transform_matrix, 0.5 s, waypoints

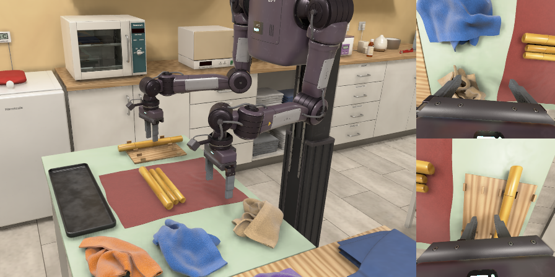R 427 -318 876, 0 0 -100, 24 -97 -1, 39. L 409 223 922, 0 0 -100, 0 -100 0, 110. Base. Camera 905 1125 1482, -42 -83 -38, -90 45 2
right matrix: 0.971 0.239 -0.002 0.427 0.239 -0.971 0.005 -0.318 -0.001 -0.005 -1.000 0.876; gripper: 0.039
left matrix: 1.000 0.000 -0.002 0.409 0.000 -1.000 0.000 0.223 -0.002 0.000 -1.000 0.922; gripper: 0.110
base: 0.000 0.000 0.000

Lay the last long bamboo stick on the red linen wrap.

right matrix: 1.000 -0.002 -0.001 0.416 -0.002 -1.000 0.001 -0.372 -0.001 -0.001 -1.000 0.867
left matrix: 1.000 0.000 -0.001 0.409 0.000 -1.000 0.000 0.223 -0.001 0.000 -1.000 0.922
